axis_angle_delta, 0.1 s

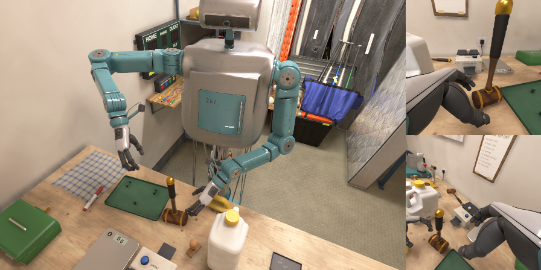R 420 -242 1230, -7 37 -93, 98 18 0, 62, tips 15 8 125, 24 85 126, 6 86 125. L 396 -47 1001, 2 -67 -74, -100 -3 0, 72, tips 15 -3 124, 21 -91 125, 4 -90 126. Base. Camera 910 142 1829, -74 -20 -64, -27 96 1

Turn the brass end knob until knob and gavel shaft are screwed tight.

done
